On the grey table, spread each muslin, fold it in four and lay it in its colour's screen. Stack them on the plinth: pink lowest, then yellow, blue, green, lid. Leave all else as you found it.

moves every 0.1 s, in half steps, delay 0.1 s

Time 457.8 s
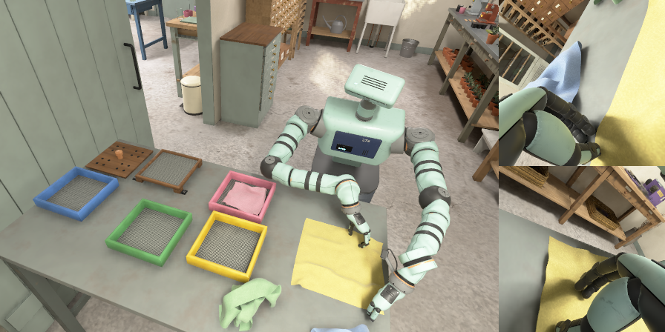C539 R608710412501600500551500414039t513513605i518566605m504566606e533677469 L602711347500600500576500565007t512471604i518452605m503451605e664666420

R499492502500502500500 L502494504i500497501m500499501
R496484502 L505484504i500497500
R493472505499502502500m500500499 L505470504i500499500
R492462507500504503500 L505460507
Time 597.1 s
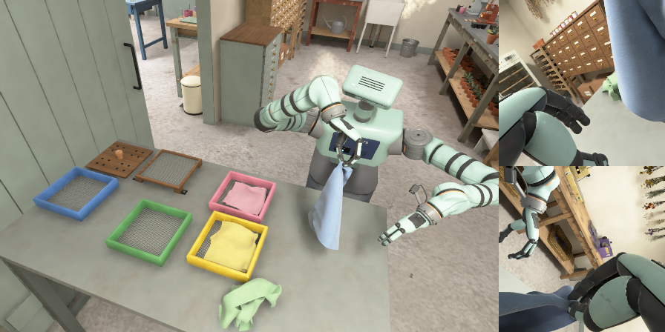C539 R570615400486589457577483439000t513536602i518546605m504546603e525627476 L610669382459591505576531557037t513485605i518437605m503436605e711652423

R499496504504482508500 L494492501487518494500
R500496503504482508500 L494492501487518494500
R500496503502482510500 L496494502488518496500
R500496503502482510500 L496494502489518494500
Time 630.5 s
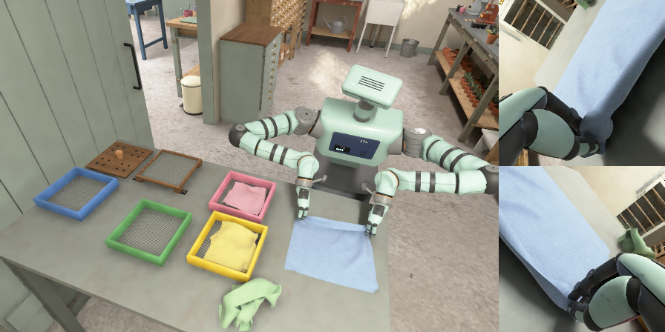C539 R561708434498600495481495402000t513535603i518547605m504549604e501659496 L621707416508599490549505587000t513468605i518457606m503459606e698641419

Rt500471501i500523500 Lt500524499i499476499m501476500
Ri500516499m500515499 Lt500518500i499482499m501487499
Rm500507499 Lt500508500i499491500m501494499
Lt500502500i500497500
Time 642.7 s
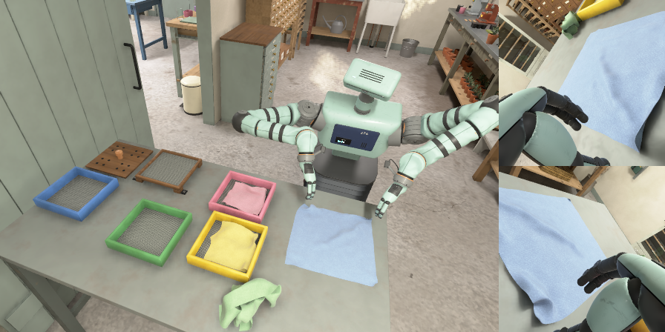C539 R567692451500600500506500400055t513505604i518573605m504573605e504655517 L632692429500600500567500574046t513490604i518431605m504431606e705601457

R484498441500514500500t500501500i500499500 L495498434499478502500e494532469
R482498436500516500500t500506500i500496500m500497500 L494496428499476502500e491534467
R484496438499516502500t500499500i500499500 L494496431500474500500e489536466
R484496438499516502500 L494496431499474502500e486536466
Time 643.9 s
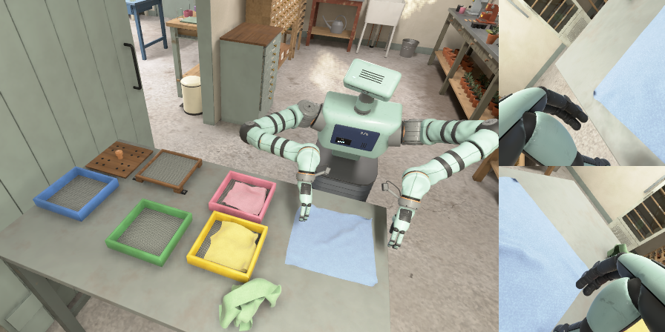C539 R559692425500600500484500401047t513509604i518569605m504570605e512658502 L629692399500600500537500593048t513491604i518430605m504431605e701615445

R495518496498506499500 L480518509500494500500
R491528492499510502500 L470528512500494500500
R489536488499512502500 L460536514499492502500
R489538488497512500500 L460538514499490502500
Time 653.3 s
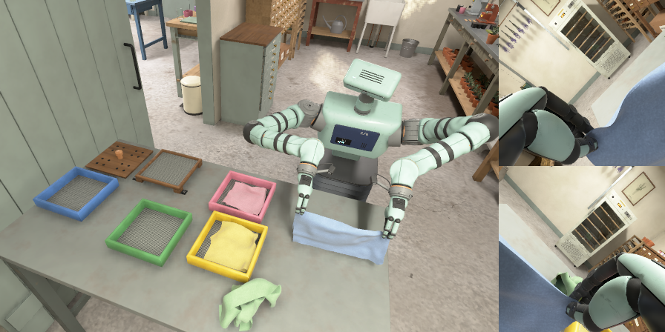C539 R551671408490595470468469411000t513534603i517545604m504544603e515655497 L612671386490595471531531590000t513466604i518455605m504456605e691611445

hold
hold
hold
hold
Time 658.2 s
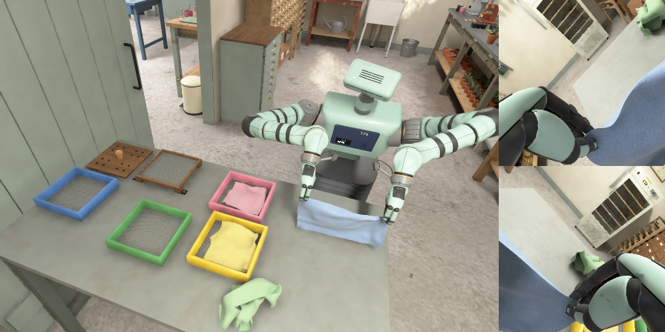C539 R557671423496599490467489406000t513535603i517545604m504544603e513649499 L617671401496599490533511594000t513466604i518455605m504456605e696608448

R506500515 L506498515 B508500500
R506496521 L506496521 B509500500
R508494525 L508496525 B511500500
R510496526 L509496528 B513500500
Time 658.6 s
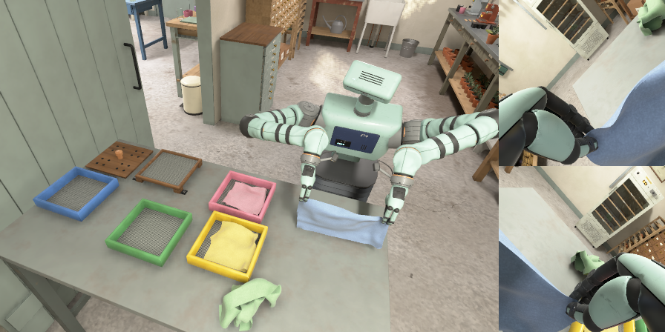C539 R557671423496599490467489406000t513535603i517545604m504544603e511647497 L617671401496599490533511594000t513466604i518455605m504456605e696607445

R510498526 L510498526 B514500500
R509498528 L511498527 B515500500
R512498530 L510498532 B515500500
R512498533 L510496532 B515500500
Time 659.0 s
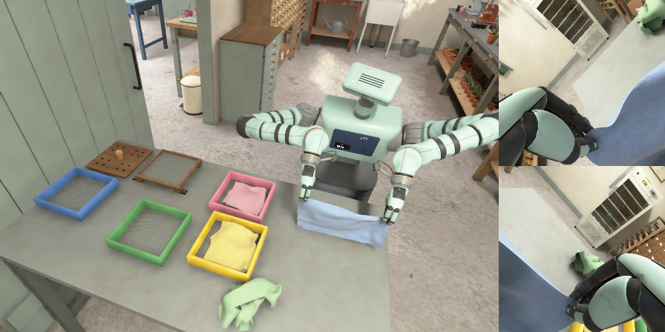C539 R556672422496599490467489406000t513535603i517545604m504544603e508646494 L617671401496599490533511594000t513466604i518455605m504456605e697606442

R512496533 L512496533 B516500500
R512496530 L512496533 B516500500
R510496529 L510498529 B515500500
R510496529 L509498528 B514500500
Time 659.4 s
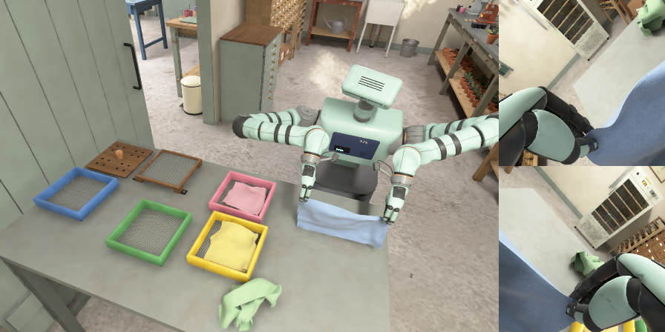C539 R556672422496599490467489406000t513535603i517545604m504544603e504644489 L617672401496599490533510594000t513466604i518455605m504456605e697604437

R510496529 L510496529 B514500500
R510496526 L510496526e501492508 B513500500
R508496522 L508498522 B511500500
R506496518 L508498519 B509500500
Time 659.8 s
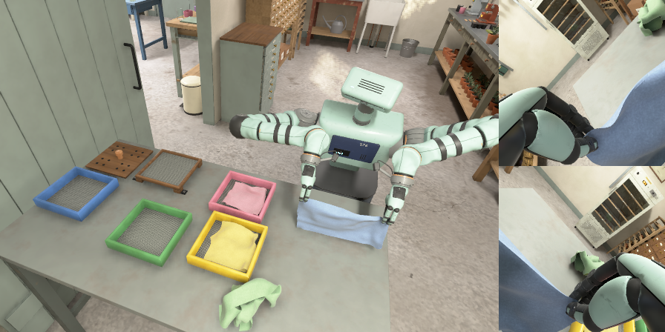C539 R556672422496599490467489406000t513535603i517545604m504544603e502641486 L617672401496599490533510594000t513466604i518455605m504456605e697602434

R507498516 L506496518 B508500501
R507498513 L504496514 B506500501
R504496508 L504498508 B504500500
hold
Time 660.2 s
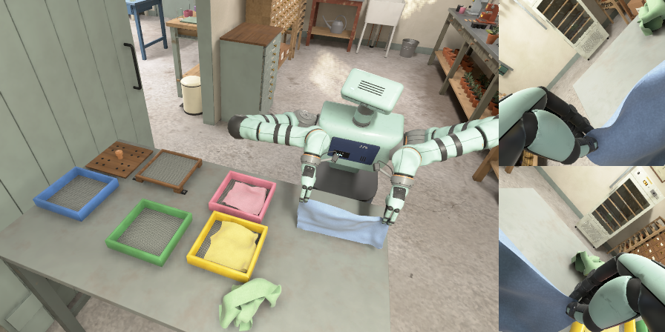C539 R557672422496599490467489406000t513535603i517545604m504544603e501641484 L617672401496599490533510594000t513466604i518455605m504456605e697602432

R502496504
hold
hold
hold
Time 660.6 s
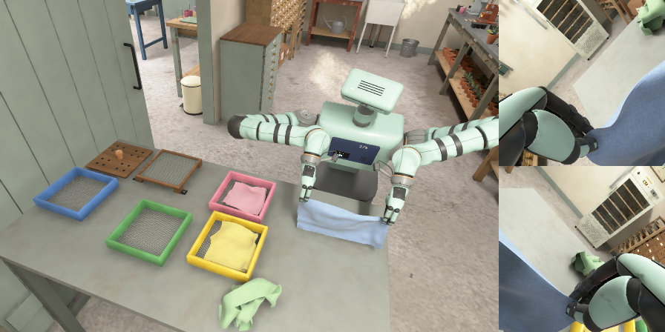C539 R557672422496599490467489406000t513535603i517545604m504544603e501640484 L617671401496599490533510594000t513466604i518455605m504456605e697602432

hold
hold
hold
hold
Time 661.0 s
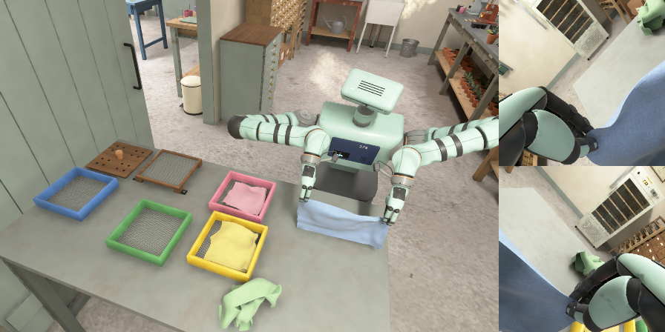C539 R557672422496599490467489406000t513535603i517545604m504544603e501641484 L617672401496599490533510594000t513466604i518455605m504456605e696602432

hold
hold
hold
hold
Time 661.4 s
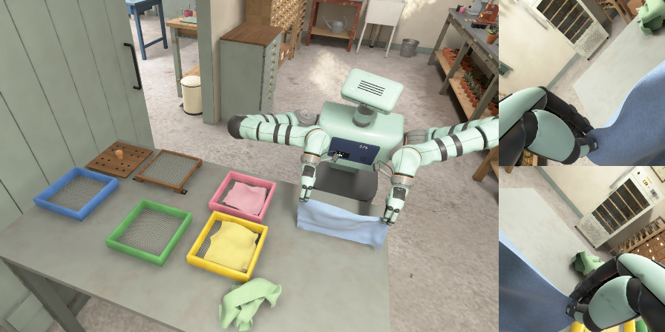C539 R557672422496599490467489406000t513535603i517545604m504544603e501641484 L617672401496599490533510594000t513466604i518455605m504456605e696602432

hold
R500502500504500498500 L500504500504500498500
R500510497508500496500 L500510497507500498500e494516482
R498516490512500494500 L496516489511500496500e494526472
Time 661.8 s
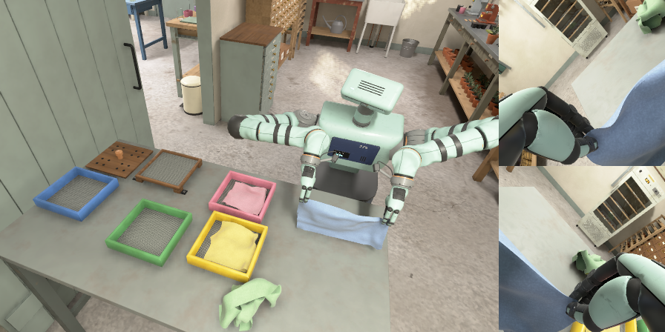C539 R556672422497600492467491406000t513535603i517545604m504544603e501641484 L617673400497600493533508594000t513466604i518455605m504456605e696602431

R494520482515500494500 L494520482515500494500
R492520475515500494500 L493520477515502494500
R489518473515500494500 L490518474515502494500
R491518472514498496500 L490518471514500496500
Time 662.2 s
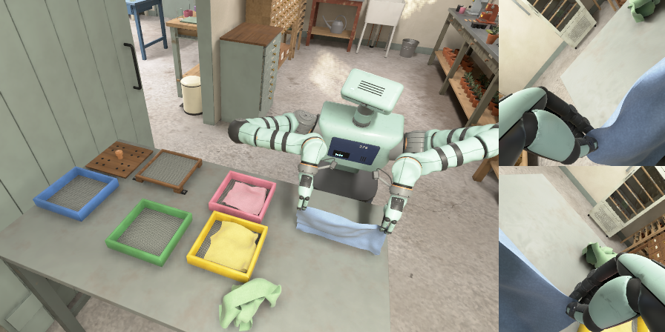C539 R555677417501600503466504406000t513535603i517545604m504544603e501644481 L616677396502600503533496594000t513466604i518455605m504456605e694606427

R491518472514500496500 L490520471513500497500
R490520471513500497500 L491520472513500497500
R491520472511500496500 L491518472511500496500
R494514479508500496500 L494514479508500496500
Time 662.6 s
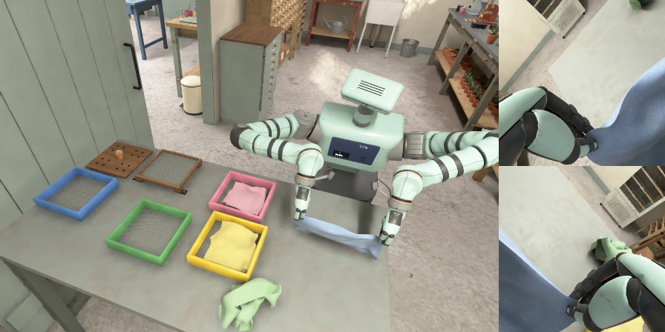C539 R552683410505599516467516407000t513535603i517546604m504544603e504648476 L613683389505599515533484593000t513466604i518455605m504456605e688611421

R494508488504500498500 L496508486507500498500
R498502496501500498500 L499502494
hold
hold
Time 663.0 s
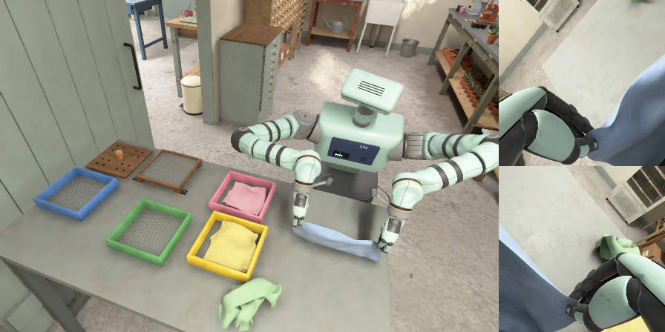C539 R552684408507598518467519407000t513535603i517546604m504544603e504649475 L613685387507598518533480592000t513466604i518455605m504456605e687613420

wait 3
R502496501
R502496501
hold
hold
R498504493503500500500 L497504495503500500500
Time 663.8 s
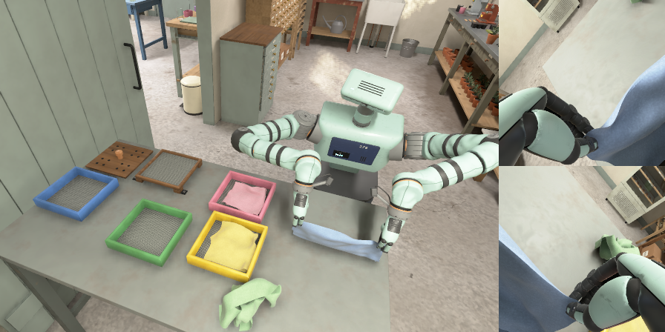C539 R552684408507598518467519407000t513535603i517546604m504544603e504649475 L613684387506598518533481592000t513466604i518455605m504456605e687613420

R496512486506500499500 L496512486504500498500
R492522478510500498500 L494520479508500496500
R491526472511500496500 L491526472511500496500
R490526471511500496500 L491528470511500496500
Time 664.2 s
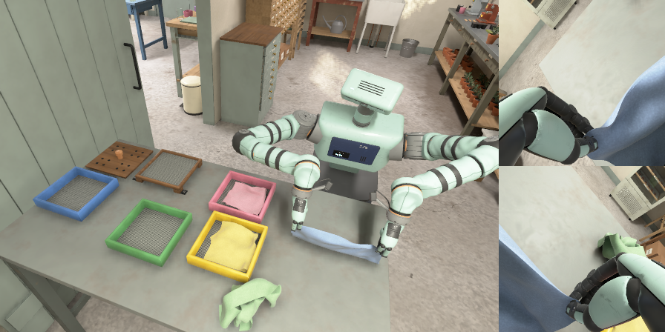C539 R550688405508597522468524408000t513535603i517546604m504544603e506651473 L611687384508597522532477592000t513466604i518455605m504456605e684615418

R491526472510500498500 L490528471510500498500
R491526472510500498500 L489526473510498498500
R491528472511500496500 L491526472511498496500
R490528471511500496500 L491528472511500496500
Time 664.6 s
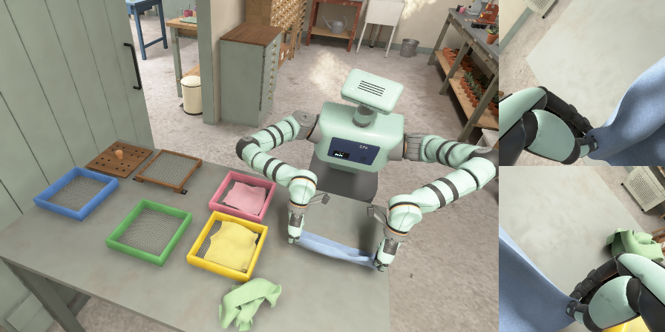C539 R548694398511594531469533411000t513535603i517546604m504544603e510655468 L609694377511595531531468589000t513466604i518455605m504456605e678622413

R490528471510500498500 L490528471510500498500
R491528472510500498500 L491526470510500498500
R491526472510500498500 L491526470511500496500
R490526471510500498500 L490528471511500496500
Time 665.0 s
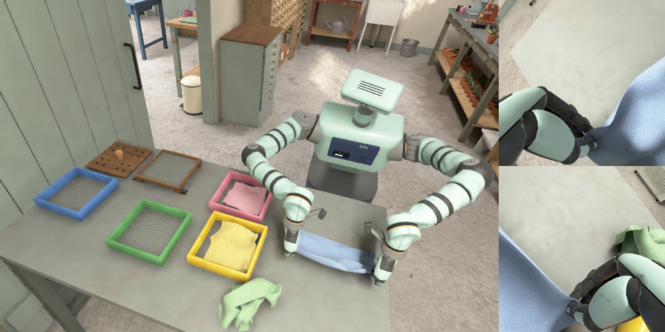C539 R546701392514591540470542414000t513535603i517546604m504544603e515659462 L607701370514591539530459586000t513466604i518455605m504456605e671630410

R491526472508500496500 L491528472510500498500
R494520479507500498500 L494520479507500498500
R494512488504500498500 L496512489504500498500
L500504497
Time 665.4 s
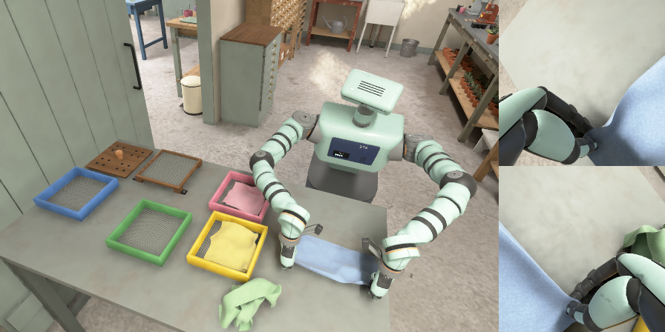C539 R544707386516587547471549418000t513535603i517546604m504544603e523662457 L604707364516587547529451582000t513466604i518455605m504456605e662639408

R502498501
hold
hold
Li499509496
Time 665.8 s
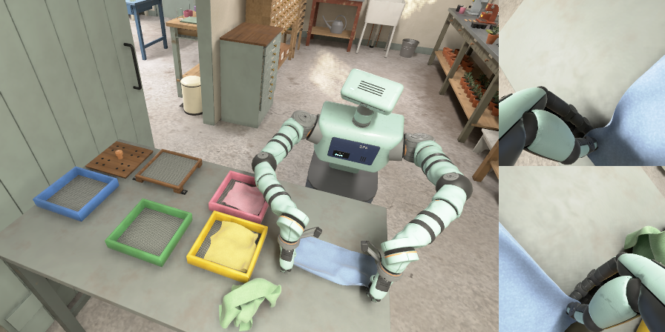C539 R543708385516587547471550418000t513535603i517546604m504544603e524662456 L604708364516587547529450582000t513466604i518455605m504456605e661641408

Rt500503499i500498499m500503501 Lt501495498i500504498m499499499
Rt500493501i500506501m499509502 Lt500506500i500494500m499491500
Rt499486502i500512501m499514502 Lt500513501i500488500m499486500
Rt500484502i500513501 Lt500515501i500487500m500487501
Rt500489501i500509500m500507500 Lt500511501
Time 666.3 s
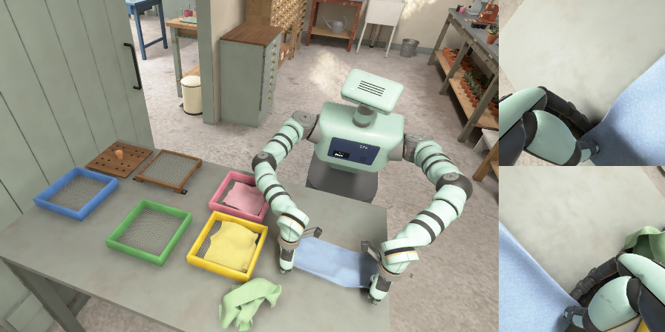C539 R543708385516587547471550418013t513527604i517553605m503554605e524662456 L604708364516587547529450582013t513473604i518448605m503447605e661641408

Rt500495500 Lt500505500i500496500
Rt500499500i500501500 Lm500499500
hold
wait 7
R501496506
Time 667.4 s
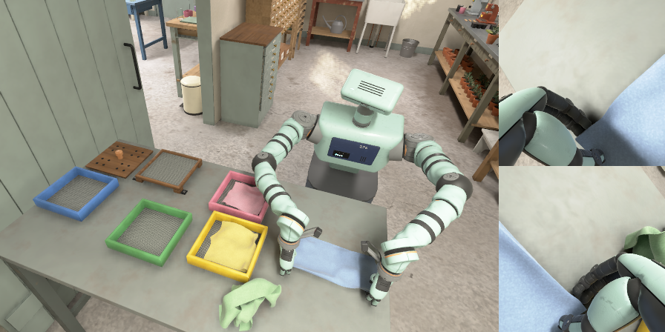C539 R543708385516587547471550418026t513520605i517559605m503558605e524662456 L604708364516587547529450582026t513480604i518441605m503441605e661641408

hold
hold
hold
R502492501 L501494498
R500488497499500502500 L500490497497500500500
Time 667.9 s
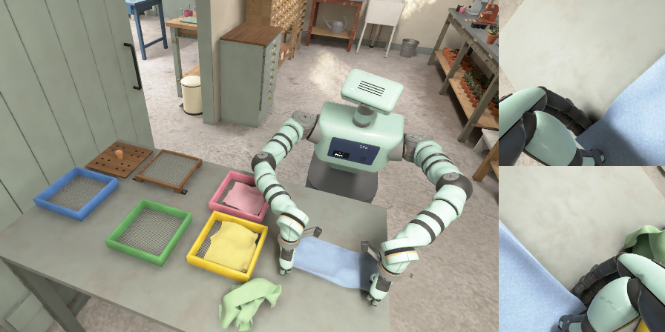C539 R543708385516587547471550418026t513520605i517559605m503558605e524662456 L604708363516587547528450582026t513480604i518441605m503441605e661641408

R498484493495500503500 L499486494493500502500
R499482492492500504500 L499480494492500504500
R500474497489500504500 L500474497489500504500
R500468503483500505500 L500470503483500505500
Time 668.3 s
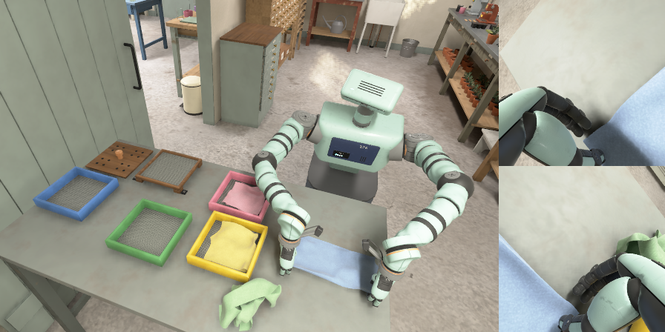C539 R543705383514589543470546416026t513520605i517559605m503558605e524661456 L604705361515589543529455584026t513480604i518441605m503441605e662639408

R504462508479500506500 L504464508479500506500e524460509
R504460511477500507500 L504462511478500508500
R504468511481500505500 L504468511482500506500
R504478508486500504500 L504476508486500504500
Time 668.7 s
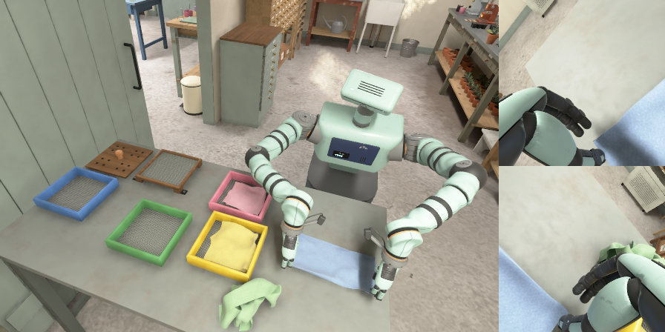C539 R543698384510595529469530410026t513520605i517559605m503558605e518659460 L604698362510595528531470590026t513480604i518441605m503441605e667630410

R502488504
L502494501
hold
hold
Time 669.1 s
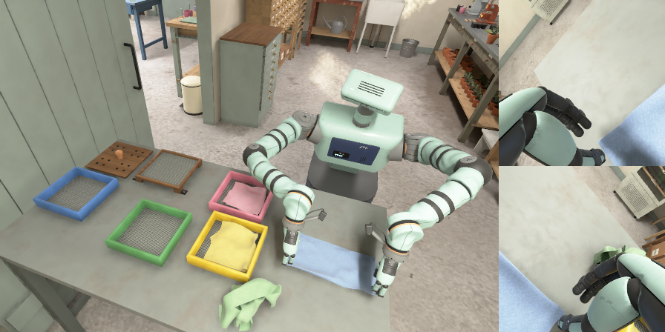C539 R543696384508597525468526409026t513520605i517559605m503558605e516658462 L604696362509597524532474591026t513480604i518441605m503441605e670627411

R506492512497494500500t500497500i500502500m500503500 L501492508497508503500t500503500i500497500m500497500
R511486522494484501500t500492500i500508500m500509500 L503486515496516505500t500509500i500491500m500491500
R518482532492476501500t500487500i500512500m500513500 L504480521493524505500t500513500i500487500m500488500
R520478539490472500500 L501478524492530507500i500490500m500490500
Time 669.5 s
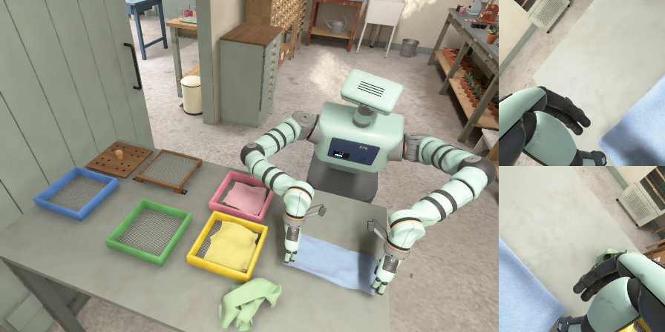C539 R545695387506597522476523406035t513516605i517563605m503563605e514658464 L604695364509597522540477589036t513484604i518436605m503436605e672627411

R520476542488470498500 L503478525491532508500
R520476542488468498500 L504478527491532508500
R523478542491468498500t500499500 L503478525491530508500
R523478542491468498500 L504478524492530507500
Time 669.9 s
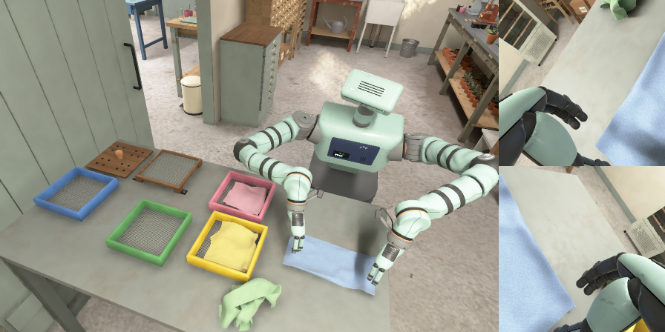C539 R550690396502599514501514401052t513507605i517571605m503572605e506659473 L604690370507599511563487576052t513493604i518429605m503428605e683626412

R520476542488468498500 L504478524494532508500
R520476542488468498500 L503478525492532509500
R520478542490468500500 L504478527491532508500
R520478539490470500500 L505478525492530507500
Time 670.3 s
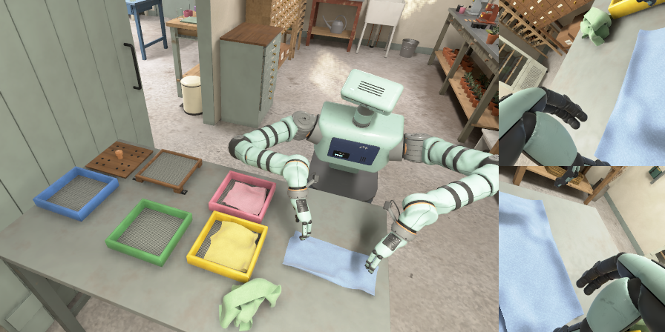C539 R554685405499600505525505403052t513507605i517571605m503572605e501660479 L605685374503600503581496559052t513493604i518429605m503428605e691627413

R516482531493476499500 L503482518495524506500
R511488522496482499500e497514507 L501488514496516505500e507504501
R506494512 L502494507499508502500
R503496505
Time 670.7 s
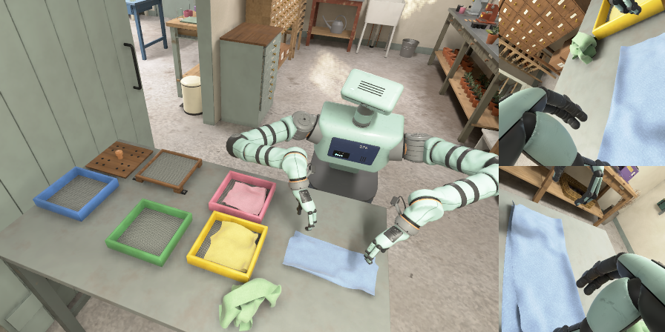C539 R556683409499600500538500407052t513507605i517571605m503572605e499661482 L605683377500600500588500548052t513493604i518429605m503428605e695628414

hold
hold
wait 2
R499504504498508499500t500505500i500495500m500495500
R501512506498516499500
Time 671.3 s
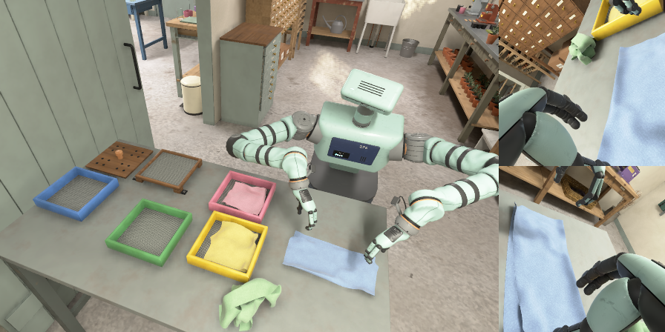C539 R556683409500600500537500407052t513507605i517571605m503572605e499662483 L605683377500600500588500548052t513493604i518429605m503428605e694628414

R499518507500524500500t500505500m500495500
R498524509500530500500t500504500i500495500m500495500
R500526510500534500500t500504500m500495500
R500528510500534500500t500504500
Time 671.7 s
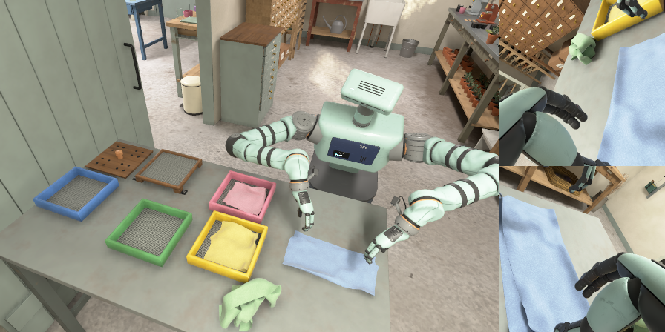C539 R556688411500600500521500402041t513512605i517566605m503566605e499662483 L605683377500600500588500548052t513493604i518429605m503428605e694628414

R498528512500534500500i500498500m500499500
R498528512500534500500t500507499i500495499m500498500
R500526510500534500500t500501500i500499500m500499500
R500526510500532500500i500501500m500500501
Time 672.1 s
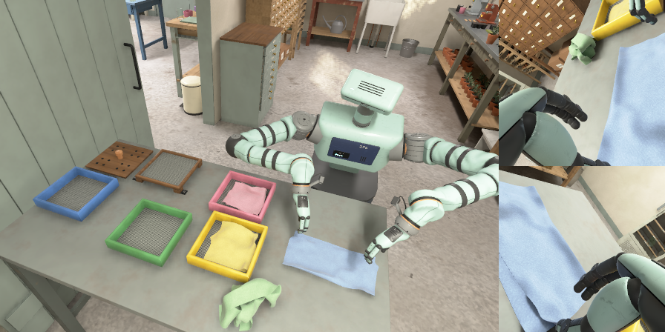C539 R556695413501600500495500400033t513516605i517562605m503563605e499662483 L605683377500600500588500548052t513493604i518429605m503428605e694628414

R499520507499526502500m500501500
R501512506499518502500
R501504506500510500500
hold
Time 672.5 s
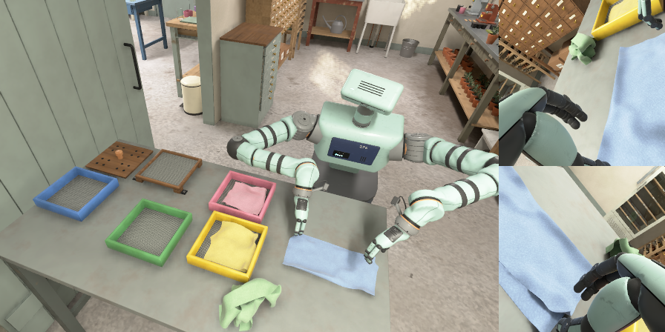C539 R555700414500600499475499403033t513516605i517563605m503563605e500663481 L605683377500600500588500548052t513493604i518429605m503428605e694628413

hold
hold
R498504499500506500500t500501500i500498500m500498500
R495512496502512501500t500505499i500497500m500499500
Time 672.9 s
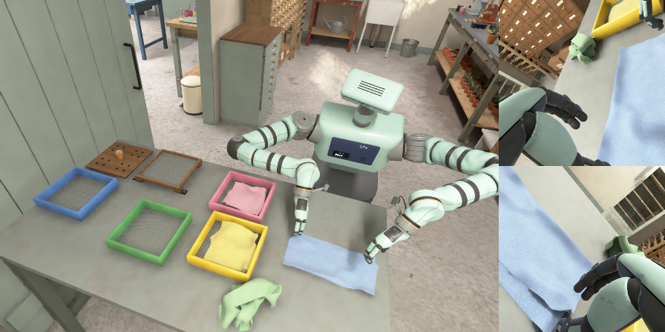C539 R555700414500600499473500404034t513516605i517563605m503563605e500663481 L605683377500600500588500548052t513493604i518429605m503428605e694628414

R492520494502520501500t500503500i500498500m500498500
R491524492500524500500t500503500
R492522494500520500500t500506499i500496499m500498500
R495518496499514502500t499500500i500499500m500500501
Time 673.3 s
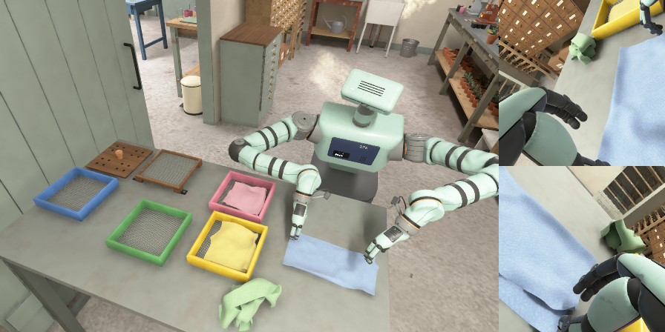C539 R553706412500600500458501409027t513520604i517560605m503561605e502665478 L605683377500600500588500548052t513493604i518429605m503428605e694628413

R497516500499508502500t500505499i500496500m500498500
R499514502t500498501i500500501
R502508501
R502504501
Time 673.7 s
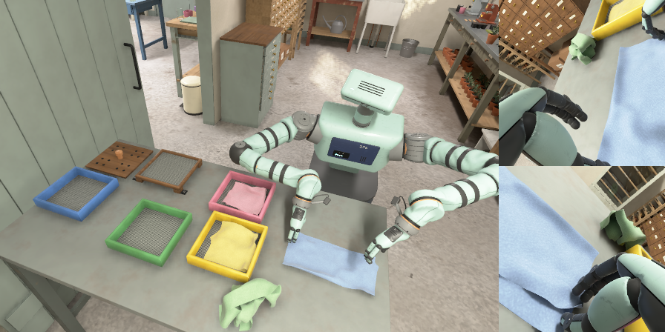C539 R553709412500600500454500411024t513521604i517558606m503559605e503667477 L605683377500600500588500548052t513493604i518429605m503428605e694628414

hold
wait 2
Rt500506499i500493499m500495500
hold
Rt500506500i500494500
